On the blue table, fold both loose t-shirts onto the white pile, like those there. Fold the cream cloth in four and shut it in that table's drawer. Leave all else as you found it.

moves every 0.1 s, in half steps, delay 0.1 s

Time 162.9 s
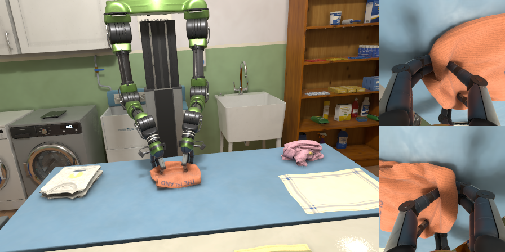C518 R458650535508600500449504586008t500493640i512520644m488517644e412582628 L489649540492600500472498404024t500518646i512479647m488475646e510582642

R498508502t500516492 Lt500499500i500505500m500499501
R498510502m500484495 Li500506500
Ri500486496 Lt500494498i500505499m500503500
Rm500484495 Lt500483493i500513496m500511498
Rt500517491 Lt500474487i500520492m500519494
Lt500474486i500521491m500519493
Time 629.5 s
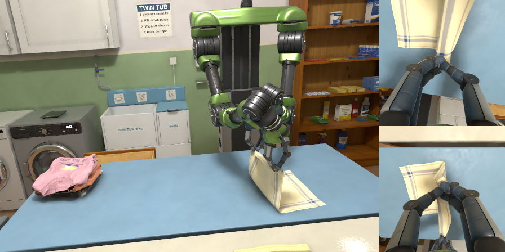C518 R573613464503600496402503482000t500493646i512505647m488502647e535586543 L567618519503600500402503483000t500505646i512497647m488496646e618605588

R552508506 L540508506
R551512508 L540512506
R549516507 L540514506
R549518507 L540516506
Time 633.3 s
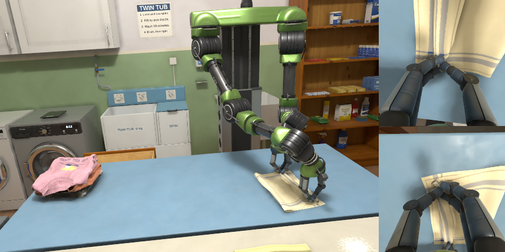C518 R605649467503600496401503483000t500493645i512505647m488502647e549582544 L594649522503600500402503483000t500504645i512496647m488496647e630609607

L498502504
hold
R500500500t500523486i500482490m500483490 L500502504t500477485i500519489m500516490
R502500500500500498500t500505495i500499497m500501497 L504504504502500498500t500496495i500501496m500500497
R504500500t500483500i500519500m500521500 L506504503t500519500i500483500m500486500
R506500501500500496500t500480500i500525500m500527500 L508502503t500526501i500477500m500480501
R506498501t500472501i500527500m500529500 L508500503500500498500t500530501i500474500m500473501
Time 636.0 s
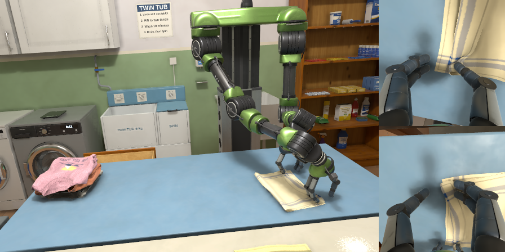C518 R617649468512599497402511483046t500467645i512531646m488531646e554578541 L607649523510600502402510483046t500533646i512469646m488469647e630609609

R524496505 L528498505
R526496505 L528500505
R526498505 L528500505
R524498505 L528500503
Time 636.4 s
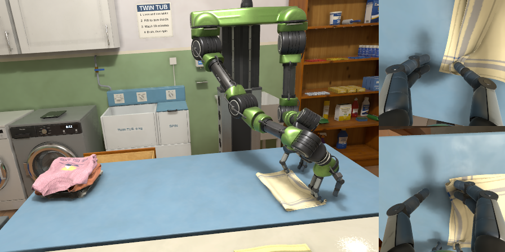C518 R621648468512599497402511483046t500467645i512531646m488531646e556576540 L611649523509600502402510483046t500533646i512469646m488469647e631609610

R524498505 L528498503
R524498505 L530498503
R524498505 L528498505
R524496505 L528498505
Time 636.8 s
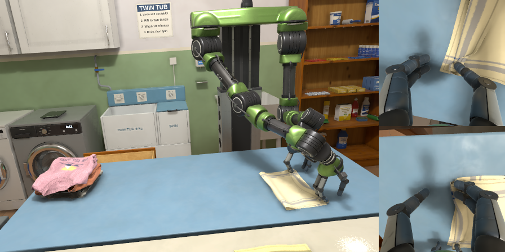C518 R625649468512599497402511483046t500467645i512531646m488531646e559572539 L616649524510600502402510483046t500533646i512469646m488469647e631609611

R524498505 L528498505
R519498506 L524500505
hold
L506500503
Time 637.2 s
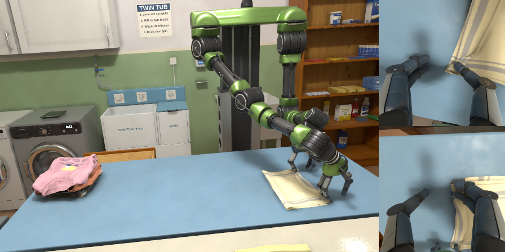C518 R629649468512599497402511483046t500467645i512531646m488531646e562569537 L620649524510600502402510483046t500533646i512469646m488469647e631609611

hold
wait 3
L498498500t500499500
R496496502
hold
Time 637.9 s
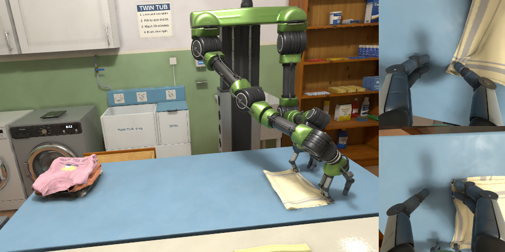C518 R630648469512599497402511483046t500467645i512531646m488531646e562569537 L621649524510600502402510483046t500532646i512469646m488469647e631609611

hold
hold
R498498504
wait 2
R498496504 L496496502498500500500
R495494506500500502500 L494494499
R493492507499498506500 L490492499498498504500
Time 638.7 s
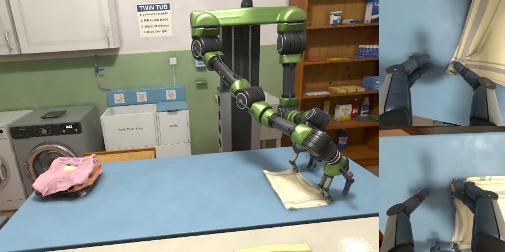C518 R629648468512599497402511483046t500467645i512531646m488531646e562569538 L621649524510600502402510483046t500532646i512469646m488469647e631609611

R489490507499498508500 L488492497497498506500
R489494507497500510500 L486494496497500508500
R487500505499500510500 L486500496497500508500
R489506505499500508500 L486504498
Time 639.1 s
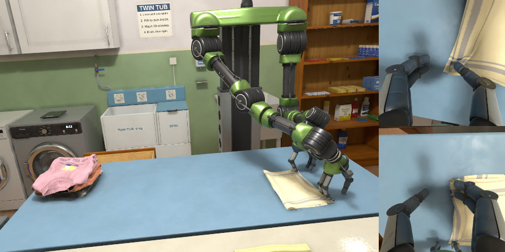C518 R628648469508600496402507482046t500467645i512531646m488531646e562571539 L619648523507600500402507482046t500532646i512469646m488469647e631609611

R492506503499500506500 L490506499499500506500
R494506503 L492506501500500504500
R494504503500500504500
R496502504 L496502502
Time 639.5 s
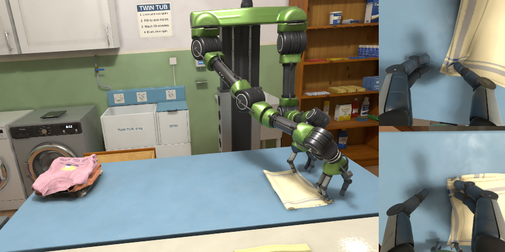C518 R627649469504600496402504482046t500467645i512531646m488531646e562570538 L617649523504600500402504482046t500532646i512469646m488469647e631609611

hold
hold
hold
R496496502t500504500i500496500m500496500 Lt500496500i500504500m500504500
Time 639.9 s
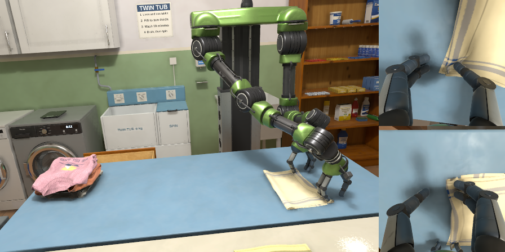C518 R627649469503600496402503482046t500467645i512531646m488531646e563569538 L617649523503600500402503482046t500532646i512469646m488469647e631609611

R494496499 L498500502500500502500t500495500i500505500m500505500
R492498501t500504500i500495500m500496500 L496500502t500495500m500505500
R492498501t500504500i500496500m500496500 Lt500495500i500505500m500505500
R490498503t500504500i500496500m500496500 L494498501t500495500i500505500m500505500
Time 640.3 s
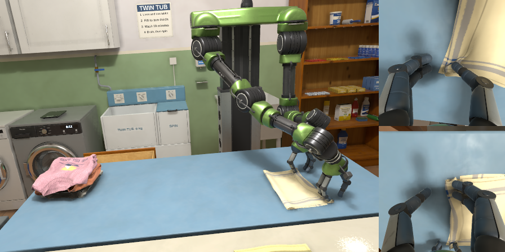C518 R626649469503600496402503482038t500472645i512526646m488526646e562569538 L617649523503600500402502482035t500526646i512474646m488474647e631609611

R490498503t500504500i500496500m500496500 L494498501t500495500i500505500m500505500
R490498503t500504500i500496500m500496500 L494498501t500495500i500505500m500505500
R492498501t500504500i500496500m500496500 Lt500495500i500505500m500505500
R492498501t500504500i500496500m500496500 L494498501t500495500i500505500m500505500
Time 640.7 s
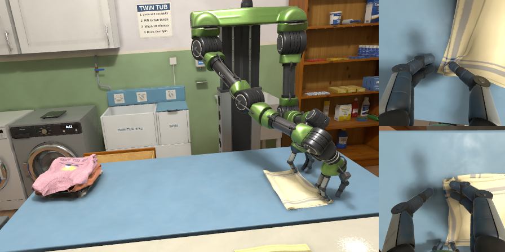C518 R625649469503600496402503482028t500476645i512522646m488522646e561571539 L616649523503600500402502482024t500520646i512480646m488480647e631609611

R492498501t500504500i500496500m500496500 Lt500495500i500505500m500505500
R492498503t500504500i500496500m500496500 L494500501t500495500i500505500m500505500
R492498503t500504500i500496500m500496500 Lt500495500i500505500m500505500
R492498503t500504500i500496500m500496500 L494500501t500495500i500505500m500505500
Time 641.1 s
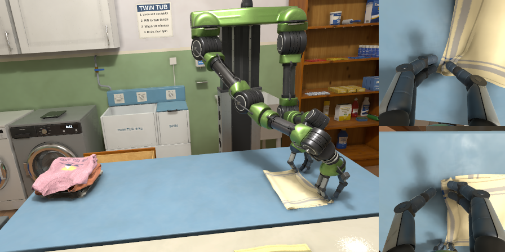C518 R624649469503600496402503482019t500481645i512517646m488517646e561572539 L616649523503600500402502482012t500515646i512485646m488486647e631609611

R492498501t500504500i500496500m500496500 Lt500495500i500505500m500505500
R492498501t500504500i500496500m500496500 L494498501t500495500i500505500m500505500
R492500503t500504500i500496500m500496500 Lt500495500i500505500m500505500
Rt500504500i500496500m500496500 Lt500494500i500505500m500506500
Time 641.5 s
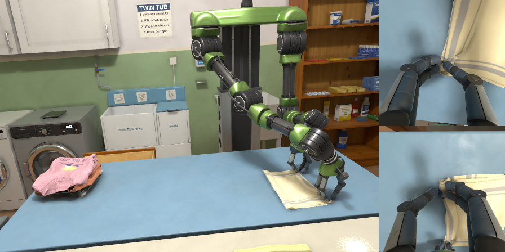C518 R623649469503600496402503482010t500486645i512513646m488513646e560572539 L615649523503600500402502482001t500509646i512491647m488491647e631609611

R494498503t500504500i500496500m500496500 Lt500494500i500505500m500506500
Rt500504500i500496500m500496500 L498500502t500494500i500505500m500506500
Rt500504500i500496500m500496500 Lt500495499i500505500m500507499
R498498502t500504500i500495500m500496500 L498500502t500497499i500503500m500505499
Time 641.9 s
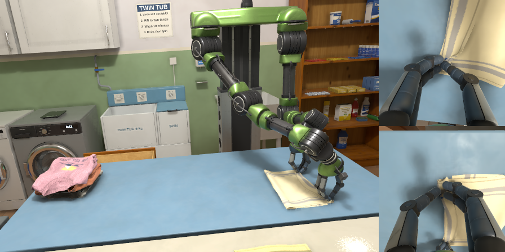C518 R623650469503600496402503482001t500490645i512509646m488509646e560573540 L615649523502600500402502482000t500505647i512495647m488493649e631609611

Rt500504500i500495500m500496500 Lt500487493i500509496m500512494
Rt500504500i500495500m500495500 Lt500477487i500516492m500520490
Rt500504500i500495500m500495500 Lt500471481i500521488m500526486
Rt500504500i500495500m500495500 Li500520488
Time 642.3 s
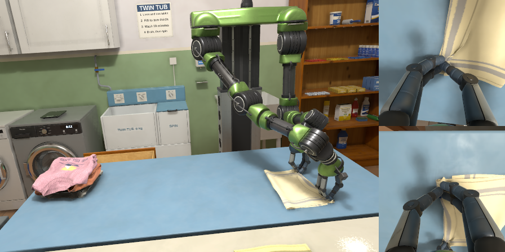C518 R623650469503600496402503482000t500494645i512504647m488505647e560573539 L615649523502600500402502482000t500501645i512498646m488496648e631609611

Rt500501500i500499500m500499500 Lt500475483
Rt500508496i500493497m500493497 Lt500478485m500521487
Rt500517491i500486493m500486493
Rt500525484i500479488m500479488 Lm500520488
Rt500526484i500478488m500479488
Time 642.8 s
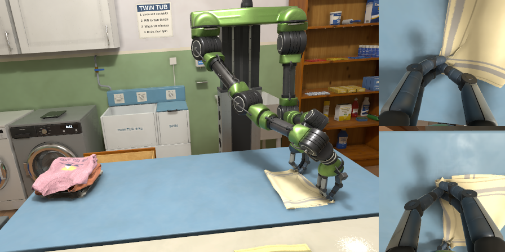C518 R623650469503600496402503482000t500497645i512502647m488502646e560573539 L615649523502600500402502482000t500499643i512499646m488499646e631609611

Rt500524484
R498494504t500522486i500481489 L498494502
R496490504 L496490502
R494482503 L494484501
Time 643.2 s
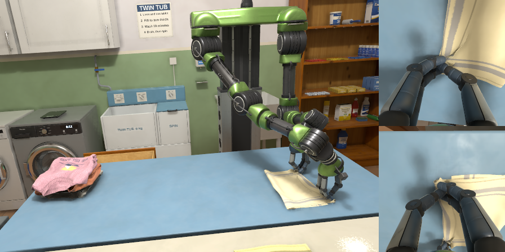C518 R623649469503600496402503482000t500500643i512500646m488500646e559573540 L615649523502600500402502482000t500499643i512499646m488499646e631609611

R492476503498502500500 L494478501500502498500
R490472503t500521486 L492474501
R489470505 L492472501
R489472505 L492472501
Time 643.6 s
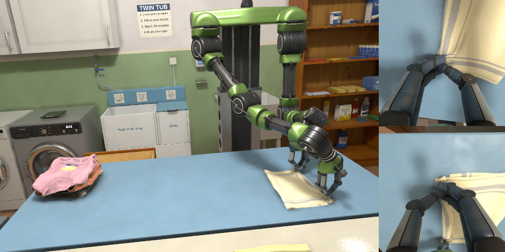C518 R622646469503600496402503483000t500500643i512500646m488500646e558576542 L614646523503600500402503483000t500499643i512499646m488499646e631609610

R492476503 L494476501
R492482503t500495502i500504501m500504501 L494482501
R494486503t500494502i500505501m500505501 L496486502
R496490502i500505501
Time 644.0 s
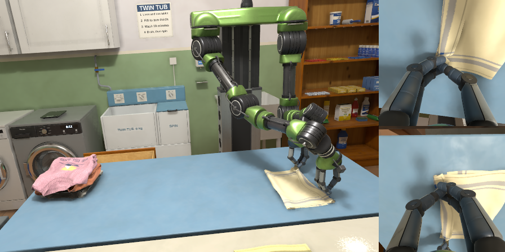C518 R620643469503600496401503483000t500498644i512502646m488502646e557578543 L613643522503600500401503483000t500499643i512499646m488499646e631609609

Rt500498500i500502500m500501500
R498496502t500499500i500501500
Ri500500499 L498498502
Rt500499500m500499500
hold
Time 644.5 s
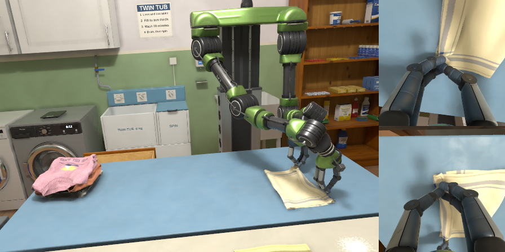C518 R620642469503600496401502483000t500497643i512503646m488503646e557578543 L613642522503600500401503483000t500499643i512499646m488499646e631609609

Rm500500499
R502498502t500495501i500505501m500504500
R504498502t500485502i500514502m500514501
R508498503502500500500t500478502i500518501m500518501
R512500503502500502500t500480501i500519501m500519501
R514502504502502502500t500488500
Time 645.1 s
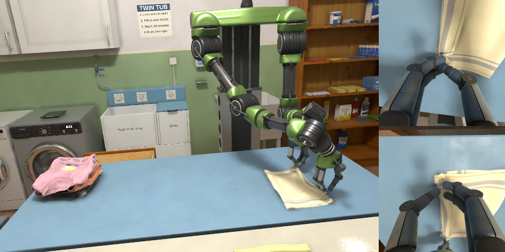C518 R621642469503600496401502483017t500481645i512516647m488516647e558577542 L613642522503600500401503483000t500499643i512499646m488499646e631609609

R514504504502502504500t500496500i500507500
R512506503
R512506503504502502500
R508510503i500499500m500499500
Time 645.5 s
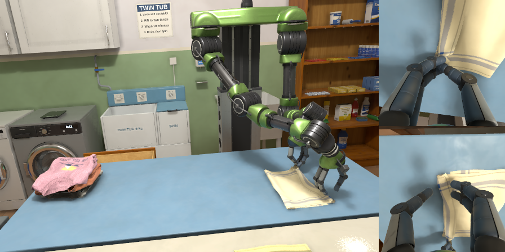C518 R623643469501600497401501484034t500474645i512525647m488525647e560574541 L613642522503600500401503483000t500499643i512499646m488499646e631609609

R504512502
R502514502
R500516504
R500516502
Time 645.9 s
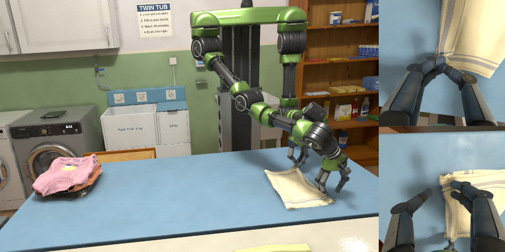C518 R624645469501600499401500485033t500474645i512524647m488524647e561571539 L613642522503600500401503483000t500499643i512499646m488499646e631609609

R498516504
R498512502
R498510502
R498508502
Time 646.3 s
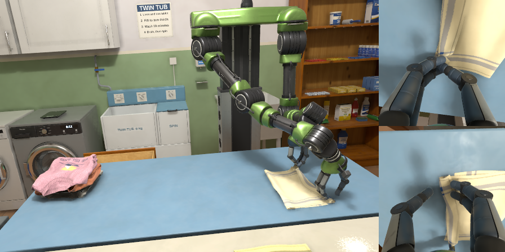C518 R625648469501600498401500485033t500474645i512524647m488524647e562570538 L613642522503600500401503483000t500499643i512499646m488499646e631609609

R498506504
hold
R498500504
hold
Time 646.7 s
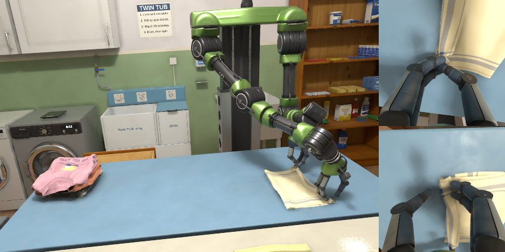C518 R625649469501600498401500485033t500474645i512524647m488524647e562569538 L613642522503600500401503483000t500499643i512499646m488499646e631609609

hold
R498502502501500508500
R498504502503500512500
R498500502501500512500
hold
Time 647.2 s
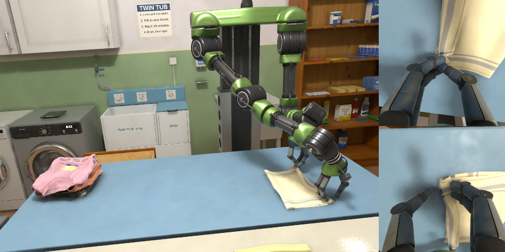C518 R625650469497600499401497485033t500474645i512524647m488524647e565563535 L613642522503600500401503483000t500499643i512499646m488499646e631609609

hold
hold
hold
hold
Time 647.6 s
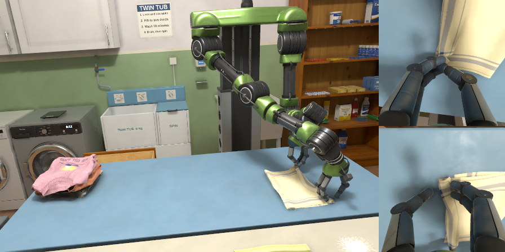C518 R624650469495600499401494485033t500474645i512524647m488524647e566562535 L613642522503600500401503483000t500499643i512499646m488499646e631609609

R498498504
R498500504
R498502504
R498506504
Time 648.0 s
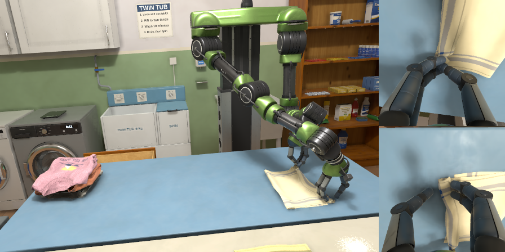C518 R624650469494600499401494485033t500474645i512524647m488524647e566562535 L613642522503600500401503483000t500499643i512499646m488499646e631609609

R495506506t500501501
R493508505t500500501
hold
hold
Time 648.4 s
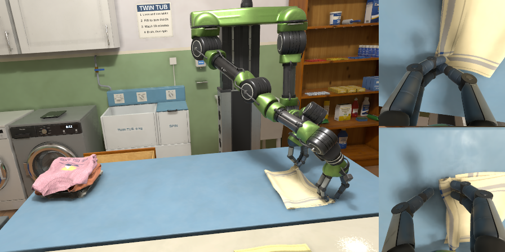C518 R625650469495600499401495485031t500476645i512524647m488524647e567558533 L613642523503600500401503483000t500499643i512499646m488499646e631609609

hold
hold
R491506505t500504501i500494500m500494500
R489504505
R487504505t500505500
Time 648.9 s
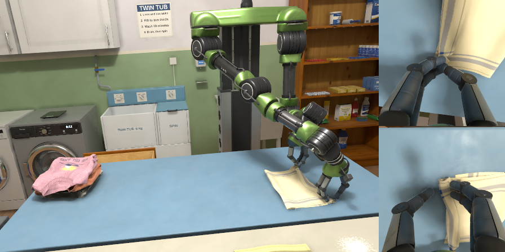C518 R625650469496600499401496484027t500477646i512521647m488521647e566559533 L613642522503600500401503483000t500499643i512499646m488499646e631609609

R485504504t500506500i500494500m500494500
R485504506t500506500i500494500m500494500
R485504506t500505500i500494500m500494500
R485502506t500506500i500494500m500494500
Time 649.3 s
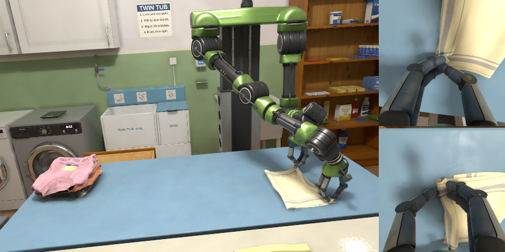C518 R624650469495600499401495485015t500482646i512514647m488514647e565564535 L613642522503600500401503483000t500499643i512499646m488499646e631609609

R487502505t500506500i500494500m500494500
R488502503t500505500i500494500m500494500
R488502503t500505500i500494500m500494500
R488504503t500506500i500494500m500494500
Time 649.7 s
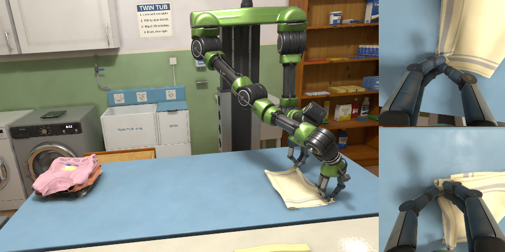C518 R622650469495600499401495485004t500487646i512508647m488508647e564566536 L613642522503600500401503483000t500499643i512499646m488499646e631609609

Ri500494499m500494499
R489506505t500507499i500493499m500493499
R489506505t500507499
Rt500507497i500495498m500495498
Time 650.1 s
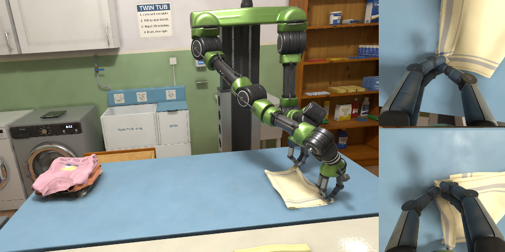C518 R622650469495600499401495485000t500489647i512504648m488505648e563566536 L613642522503600500401503483000t500499643i512499646m488499646e631609609

R491506505t500518491i500487493m500487493
Rt500527484i500480488m500479488
Rt500530482i500478487m500477487
Rt500527483
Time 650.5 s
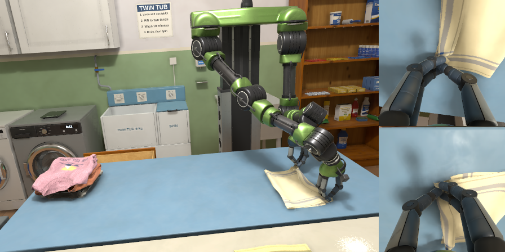C518 R621651469495600499401495485000t500494645i512502646m488498644e563567537 L613642522503600500401503483000t500499643i512499646m488499646e631609609

Rt500526484i500479488m500484490
Rm500484491
Rt500525485
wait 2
R496498504
R493492505
R493486505502500500500
R493478505
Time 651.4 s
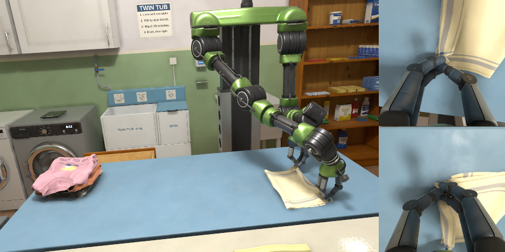C518 R621650469495600499401494485000t500494644i512502646m488497644e562568537 L613642522503600500401503483000t500499643i512499646m488499646e631609609

R494474503500500496500
R494472503499500494500
R491474505497498492500
R489472505497498492500
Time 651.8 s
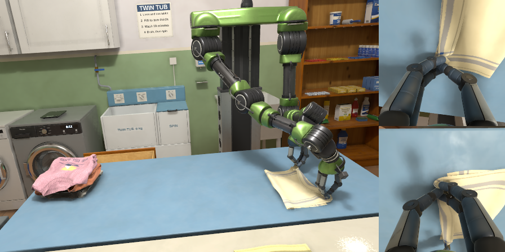C518 R620647469497600499401497485000t500494644i512502646m488497645e560573540 L613642522503600500401503483000t500499643i512499646m488499646e631609609

R487476507497498492500
R489480505497498492500
R491484505497498494500
R494488503
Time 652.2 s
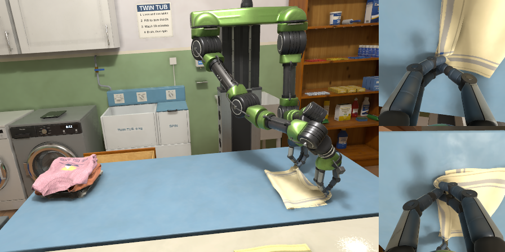C518 R619643470501600497401501483000t500494644i512502646m488497645e557578543 L613642522503600500401503483000t500499643i512499646m488499646e631609609

R496492502498500496500
hold
hold
R498498502500500500500
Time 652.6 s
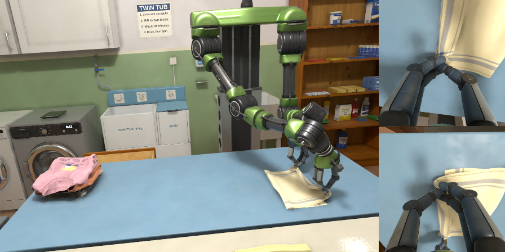C518 R619642470503600497401503483000t500494644i512502646m488497645e556579543 L613642522503600500401503483000t500499643i512499646m488499646e631609609

hold
hold
R496488504 L496490502
R490476503 L490480501500500502500
R482460500498500500500 L482466500
